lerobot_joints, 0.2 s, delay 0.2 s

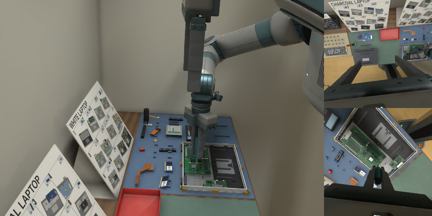R joints 56 48 -88 129 57 -86 50, 410 -208 97, 0 0 -100, -52 85 0, 19. L joints 117 43 -91 117 -64 96 -105, 486 193 513, 0 0 -100, 0 -100 0, 128. Torso joints 874. Base. Camera 550 908 736, -1 -92 -39, -100 -1 3
{"right_j1.pos": 56.0, "right_j2.pos": 47.8, "right_j3.pos": -87.7, "right_j4.pos": 129.0, "right_j5.pos": 57.4, "right_j6.pos": -86.4, "right_j7.pos": 50.2, "right_grip.pos": 15, "left_j1.pos": 117.5, "left_j2.pos": 43.1, "left_j3.pos": -91.2, "left_j4.pos": 117.1, "left_j5.pos": -64.1, "left_j6.pos": 96.3, "left_j7.pos": -104.7, "left_grip.pos": 100, "t1.pos": 874.5, "forward.pos": 0.0, "left.pos": 0.0, "turn_left.pos": 0.0}

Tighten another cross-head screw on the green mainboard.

{"right_j1.pos": 65.0, "right_j2.pos": 47.7, "right_j3.pos": -98.9, "right_j4.pos": 128.9, "right_j5.pos": 59.2, "right_j6.pos": -79.9, "right_j7.pos": -11.6, "right_grip.pos": 0, "left_j1.pos": 117.5, "left_j2.pos": 43.1, "left_j3.pos": -91.2, "left_j4.pos": 117.1, "left_j5.pos": -64.1, "left_j6.pos": 96.3, "left_j7.pos": -104.7, "left_grip.pos": 100, "t1.pos": 874.4, "forward.pos": 0.0, "left.pos": 0.2, "turn_left.pos": 0.0}
